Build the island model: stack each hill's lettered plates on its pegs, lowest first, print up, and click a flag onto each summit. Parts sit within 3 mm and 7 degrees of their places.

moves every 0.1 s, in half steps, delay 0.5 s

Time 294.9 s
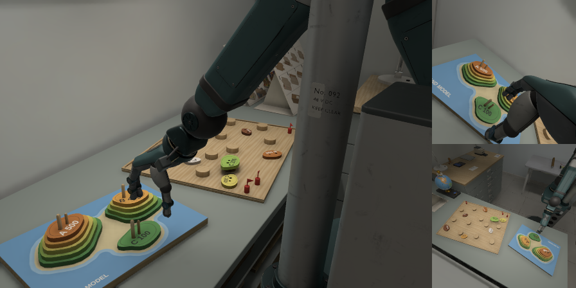C524 R471602413496600498423498563077t515501624i521592626m504593626e546485363

R500500498500500500500 B579502527
B579502527
B579502528
B579502528
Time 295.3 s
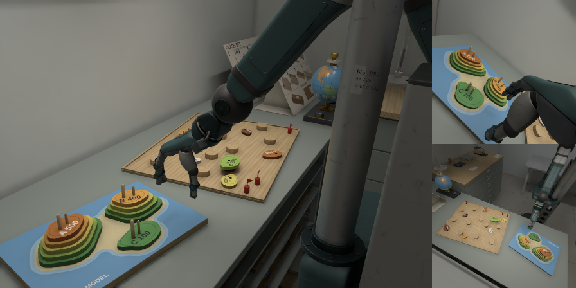C524 R484602432496600498418498557077t515501624i521592626m504593626e561485386

B577502527
B575502526
B573502525
B572502525
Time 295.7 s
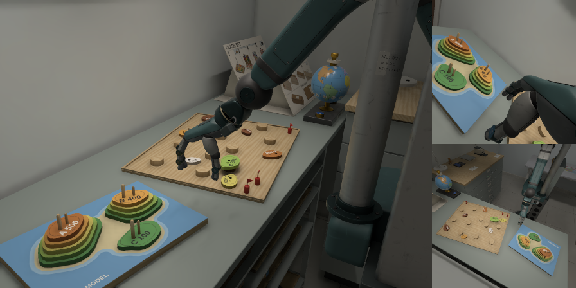C524 R494602451496600497413498550077t515501624i521592626m504593626e575485411

B569502523
B566502522
B562501521
B558501519
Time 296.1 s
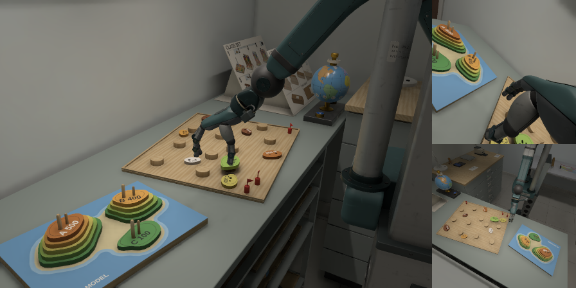C524 R503602470497600497410498543077t515501624i521592626m504593626e587485437

B554501518
B549501518
B544501516
R500498500 B539501514
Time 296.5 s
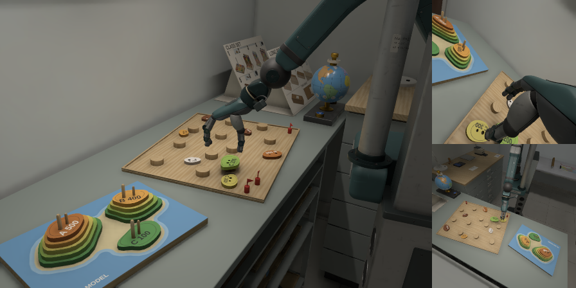C524 R510602488497600497407498537077t515501624i521592626m504593626e595485460

B534501511
B528501508
B522501506
B517500505
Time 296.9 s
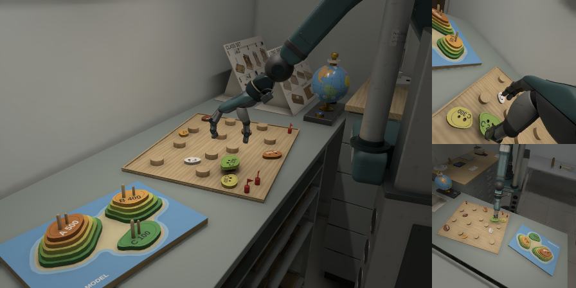C524 R514602502497600497405498532077t515501624i521592626m504593626e601485480

B511500504
R500500500 B506500503
hold
hold
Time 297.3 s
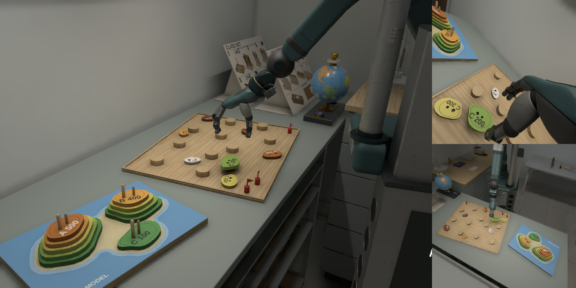C524 R516602511497600497404498529077t515501624i521592626m504593626e605485492

hold
hold
B500500500
hold
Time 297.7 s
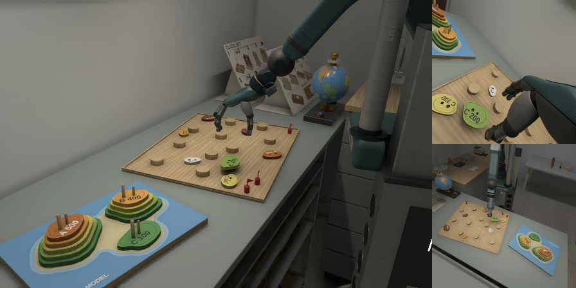C524 R517602514497600497404498528077t515501624i521592626m504593626e606485497

hold
hold
hold
R495524487498498500500
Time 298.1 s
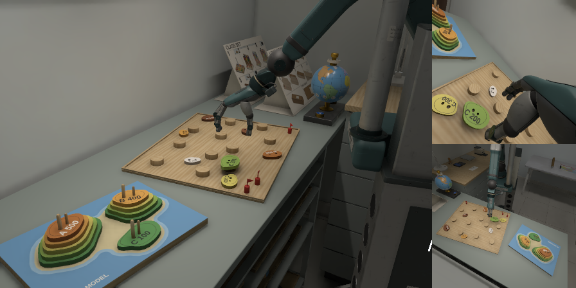C524 R517602513497600497404498528077t515501624i521592626m504593626e606485497

R492550475
R491566471498498499500
R493564479498498500500
R497558488498500500500
R499554494
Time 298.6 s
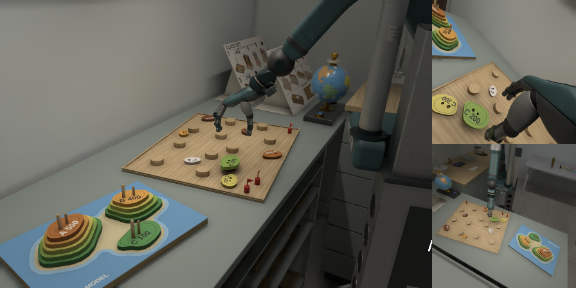C524 R517602514497600497404498528077t515501624i521592626m504593626e606485497

R500552498
R500546500
R500528500
R500510500
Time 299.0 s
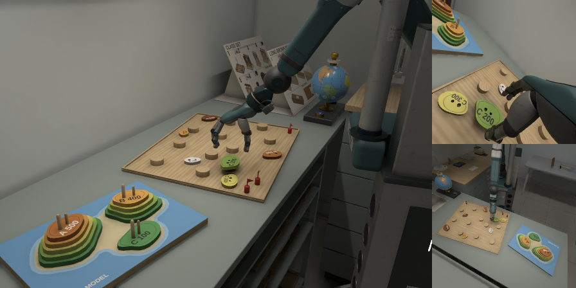C524 R515613509497600495404499527077t515501624i521592626m504593626e597490497

hold
hold
hold
hold
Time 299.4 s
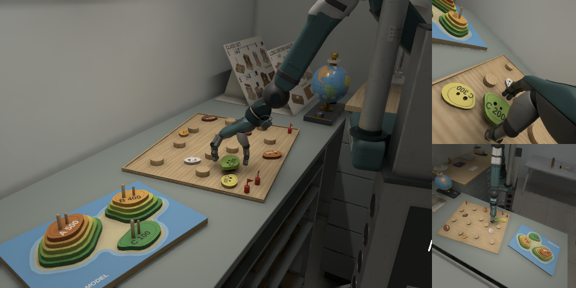C524 R515625508497600494404499527077t515501624i521592626m504593626e590496498

hold
R500498502
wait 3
Rt500511500i500489500m500489500
hold
Rt500511500i500490500m500488500
Rt500510500i500489500m500488500
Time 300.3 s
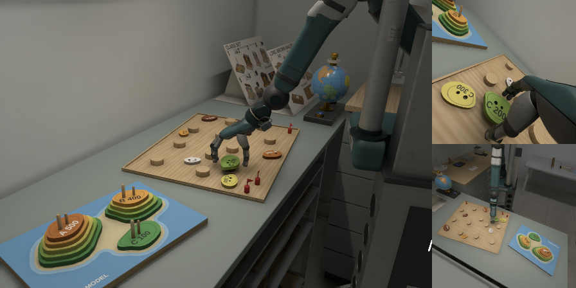C524 R515625509497600495404499527077t515501624i521592626m504593626e590497498

Rt500510500i500491500m500494500
Rt500501500i500499500m500499499
Rt500511499i500496499m500497498
Rt501520497i499490498m500494498
Rt501523496i499487497m500492498
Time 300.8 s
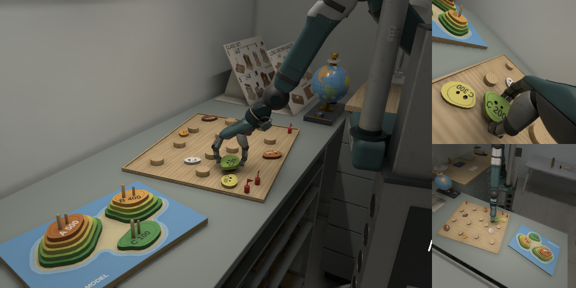C524 R515625509497600495404499527055t515512625i521581626m504581626e590497498

Rt501524495i499485497m500490498
Rm500489498
Rt501523496i500484498
Rm501490498
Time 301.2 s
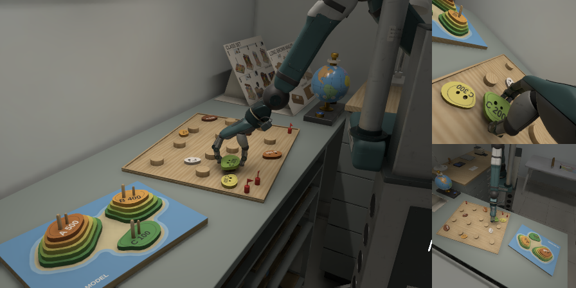C524 R515625509497600495404499527052t515512625i521579626m504579625e590497498

R500486502
R503464503
R509444514500504500500
R517434531500508500500
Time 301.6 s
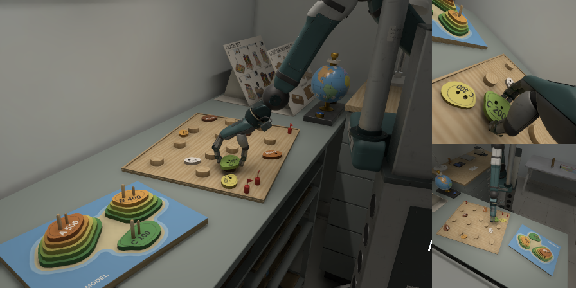C524 R515625509497600495404499527050t515513624i521578625m504579625e590497498

R523436544500510500500
R525446546500512500500
R518464533
R510482518500504500500
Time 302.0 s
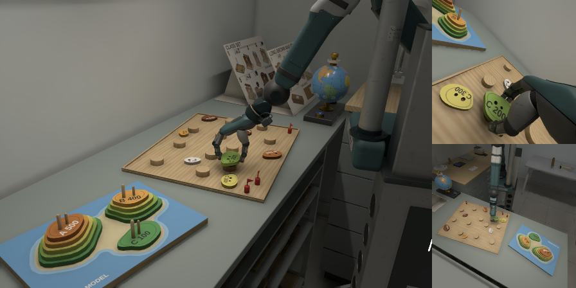C524 R515620509497600495404499527050t515513624i521578626m504578625e592495498

hold
hold
hold
hold
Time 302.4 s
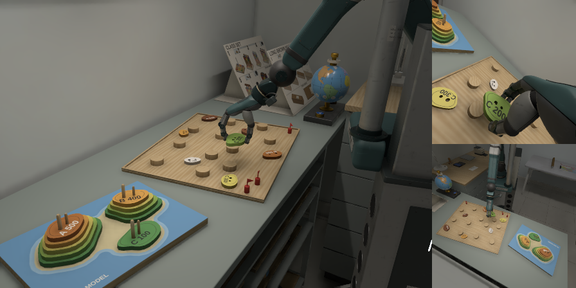C524 R520609517496600495406499534050t515513624i521578626m504578625e602488499

B499500499
B493500490
B482500473
R500500500 B469501454
B459502441
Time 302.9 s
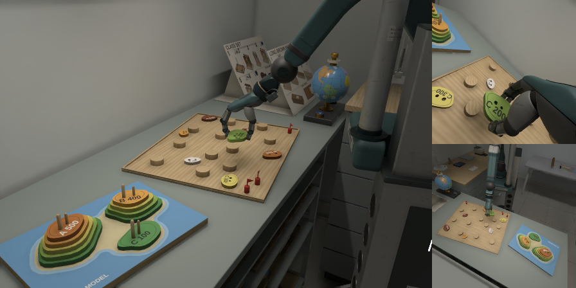C524 R520607518496600495406499535050t515513624i521578626m504578625e604487499

B454503435
B455503436
R502500501 B460502443
B469501457
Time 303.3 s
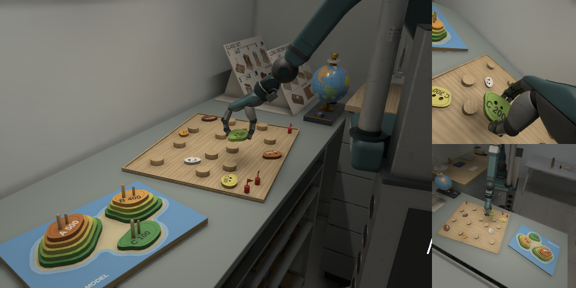C524 R521607520496600495408499539050t515513624i521578626m504578625e604487498

R500500502 B481501473
B492500489
R500500500 B493500499
B485500502
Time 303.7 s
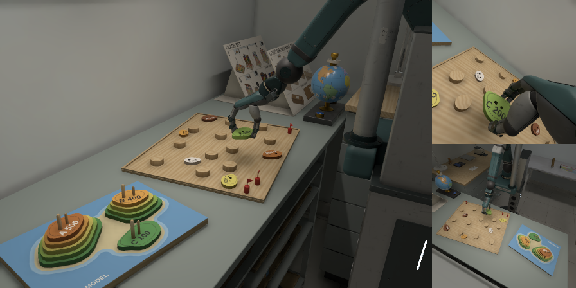C524 R526607524495600496417498555050t515513624i521578626m504578625e603487488

B474500502
B464500502
B456500502
B449500503
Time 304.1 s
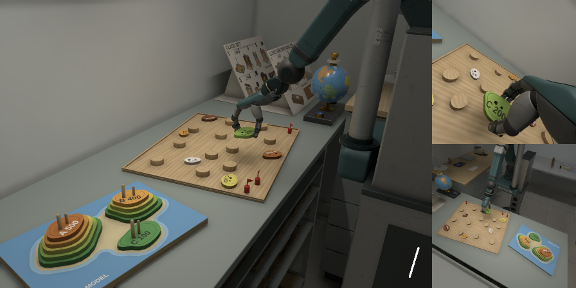C524 R527607525495600496421499561050t515513624i521578626m504578625e602487483

B442500503
B436500504
B431500503
B428500504
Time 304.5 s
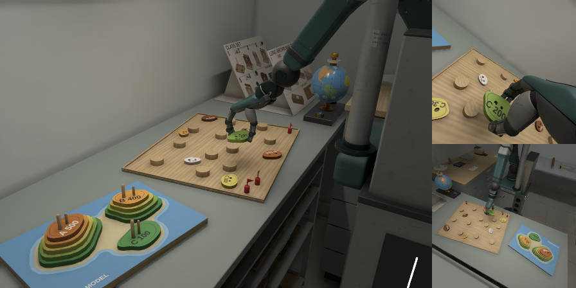C524 R521607515495600496420499560050t515513624i521578626m504578625e597487475

B426500503
B426500504
B426500504
B427500504
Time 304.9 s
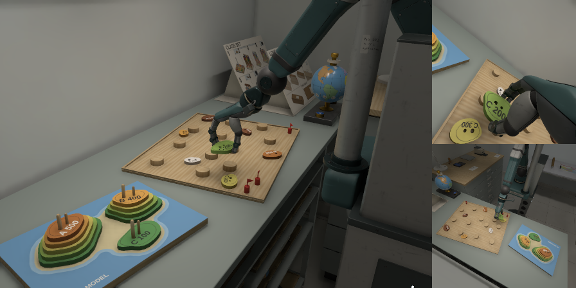C524 R508607494495600496420499560050t515513624i521578626m504578625e584487455

B430500503
B435500503
B441500503
B447500503
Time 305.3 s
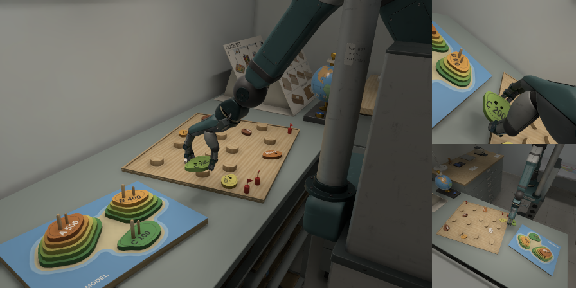C524 R492607467495600496419499559050t515513624i521578626m504578625e569487429

B455500502
B462500502
B471500501
B480500501
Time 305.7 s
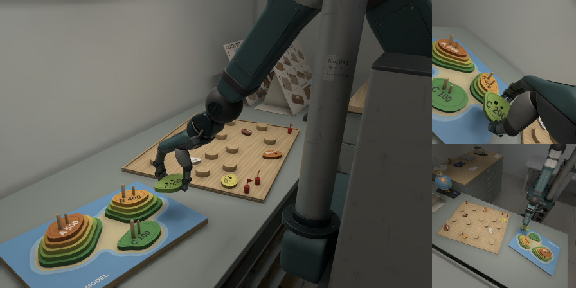C524 R477607442495600496419499558050t515513624i521578626m504578625e554487404

B491500500
hold
hold
hold
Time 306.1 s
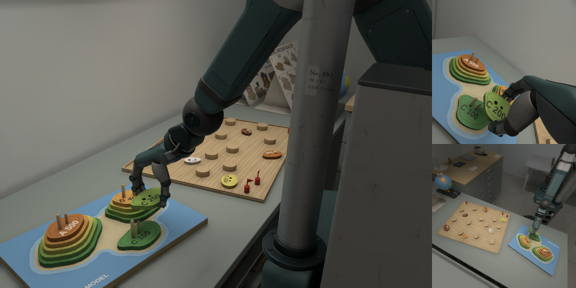C524 R468607426495600496418499558050t515513624i521578626m504578625e544487387

hold
hold
B500500500
hold
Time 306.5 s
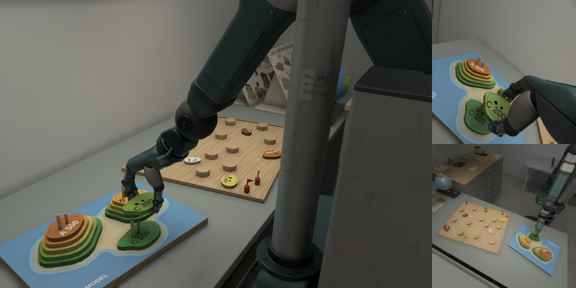C524 R466607422495600496418499558050t515513624i521578626m504578625e541487383

hold
hold
hold
R500502498
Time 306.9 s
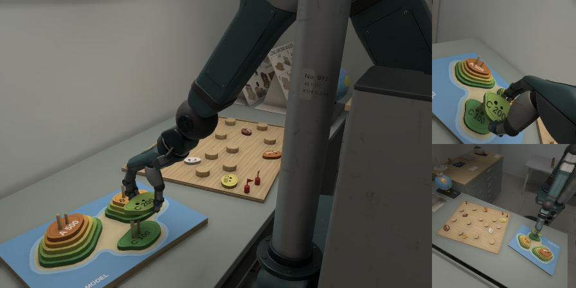C524 R466607423495600496418499558050t515513624i521578626m504578625e541487383

R491510488500496498500
R483518479500492498500
R484522483500494498500
R492522492
R499522496
R500518498
R500510500
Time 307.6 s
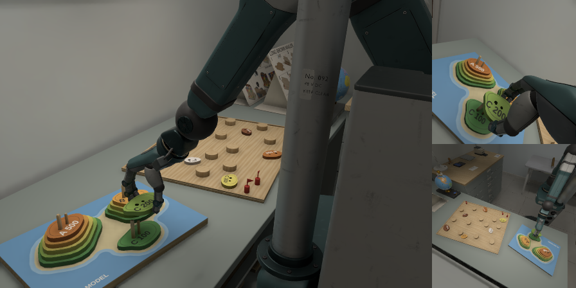C524 R466608422495600496418499558050t515513624i521578626m504578625e541487383

hold
hold
hold
R500508500
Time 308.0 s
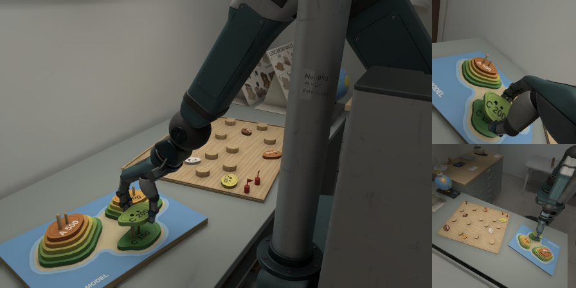C524 R463613419497600495416500555050t515513624i521578626m504578625e537490384

R500516500
R500522500
R500524500
R502530500
R500532500
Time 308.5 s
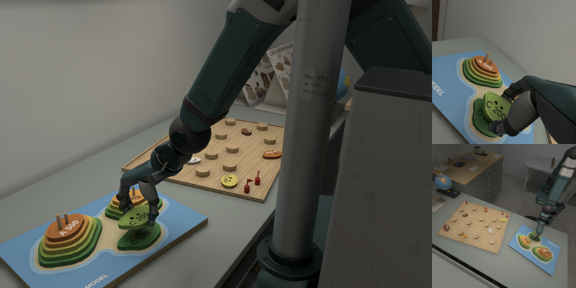C524 R463614419497600495416500555050t515513624i521578626m504578625e536490384

R500524500
hold
hold
hold
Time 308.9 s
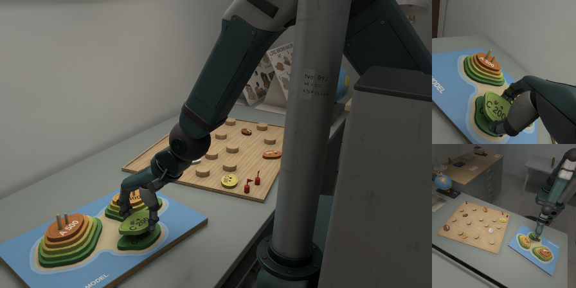C524 R463618419497600495416500555050t515513624i521578626m504578625e534492386

hold
hold
Rt500523496i499486498m500492499
Rt500511499i499493499m500496499
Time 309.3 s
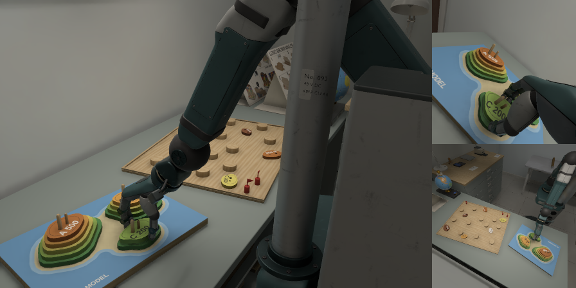C524 R463623419497600495416500555050t515513624i521578626m504578625e531495387

Rt500499500i500501500m500500499
Rt500497500i500502500m500502500
Rt500496500i500504500m500504500
Rt500490500i500512500m500512500
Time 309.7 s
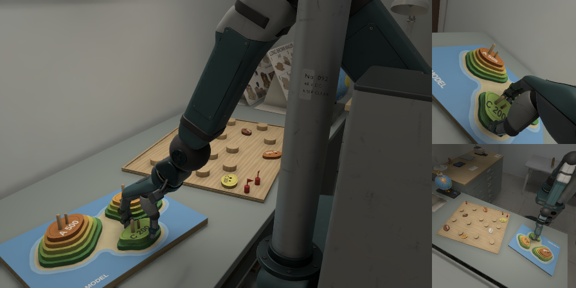C524 R463623419497600495416500555050t515513624i521578626m504578625e531495387

Rt500492500i500510500m500510500
Rt500496500
Ri500501500m500501500
R502480500
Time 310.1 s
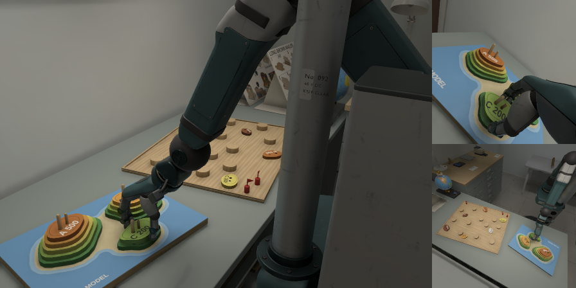C524 R463623419497600495416500555054t515511624i521580626m504580625e531495387

R502448501
R514422517497510503500
R532412540492526508500
R533424572489540513500
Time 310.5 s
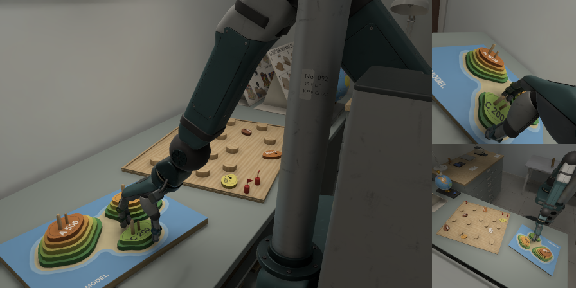C524 R463623419497600495416500555072t515503625i521590626m504590625e531495387

R522444606488548517500
R501470627488548517500
R483488637488544517500
R471498640489538515500
